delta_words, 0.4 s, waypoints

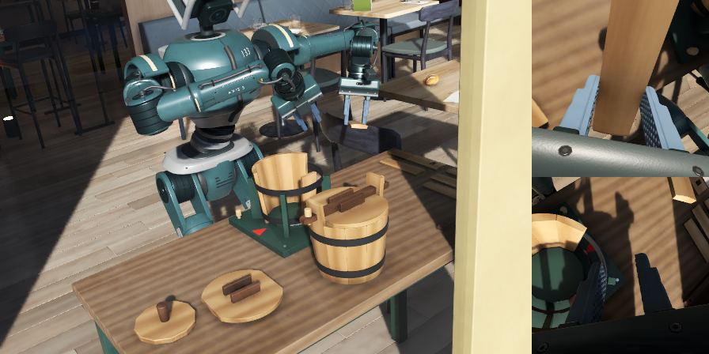R 59 474 1375, 30 82 49, 90 -42 14, 30. L 194 561 1580, -18 95 -26, -98 -17 5, 40. Base. Camera 756, -4 41 91, 99 11 0

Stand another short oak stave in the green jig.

R right 7 up 29 away 33 ccw 24 tipright 29 L left 47 up 37 near 53 tipnear 17 cw 24 tipright 2 close 39 B500500500
